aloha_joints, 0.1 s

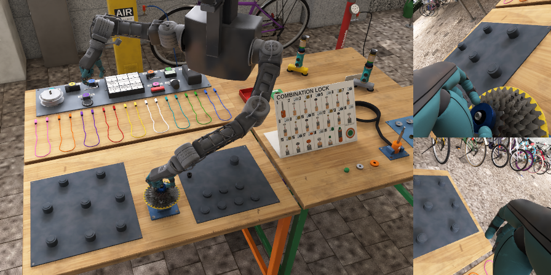R joints 73 86 -47 123 75 -89 49, 459 -399 383, -1 0 -100, 97 -26 -1, 38, tips 15 11 114, 15 83 114, 6 44 74, -10 40 66. L joints 73 10 -72 44 94 -59 -47, 688 10 122, 1 -1 -100, -33 94 -1, 21, tips 17 -22 107, 18 -71 107, 6 -45 63, -10 -43 56. Torso joints 384. Base. Camera 1618 552 1303, -71 -27 -65, -37 93 2
[1.266, 0.175, -1.261, 0.769, 1.636, -1.030, -0.813, 0.22, 0.017, -0.022, 0.107, 0.018, -0.071, 0.107, 0.006, -0.045, 0.063, -0.010, -0.043, 0.056, 1.275, 1.500, -0.820, 2.154, 1.308, -1.560, 0.858, 0.39, 0.015, 0.011, 0.114, 0.015, 0.083, 0.114, 0.006, 0.044, 0.074, -0.010, 0.040, 0.066, 0.384, 0.000, 0.000, 0.000]

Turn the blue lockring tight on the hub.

[1.264, 0.258, -1.337, 0.959, 1.470, -0.901, -0.389, 0.26, 0.016, -0.019, 0.107, 0.017, -0.075, 0.107, 0.006, -0.045, 0.063, -0.010, -0.043, 0.056, 1.275, 1.501, -0.820, 2.155, 1.309, -1.560, 0.858, 0.39, 0.015, 0.011, 0.114, 0.015, 0.084, 0.114, 0.006, 0.043, 0.074, -0.010, 0.040, 0.065, 0.384, 0.000, 0.000, 0.000]
